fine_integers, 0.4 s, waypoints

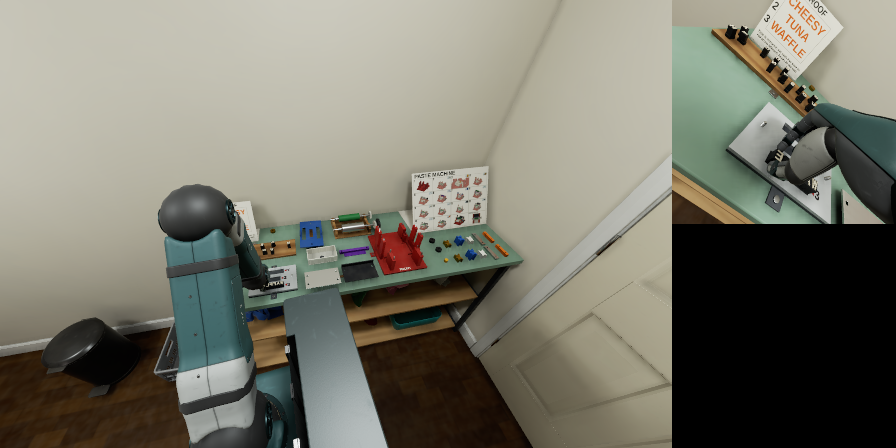R 62 -467 37, 3 0 -100, -7 -100 0, 9, tips 15 30 124, 16 64 126, 6 43 74. Base. Head -105 41. Camera -82 92 797, -20 -73 -66, -97 26 0
6191,-46716,3651,31388,-1102,457,852,1489,3006,12432,1554,6372,12558,649,4343,7415,0,0,0,-18345,7206

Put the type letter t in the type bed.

6815,-50185,6418,31384,-377,86,977,1489,2906,12432,1461,6403,12557,647,4320,7415,0,0,0,-18340,7206
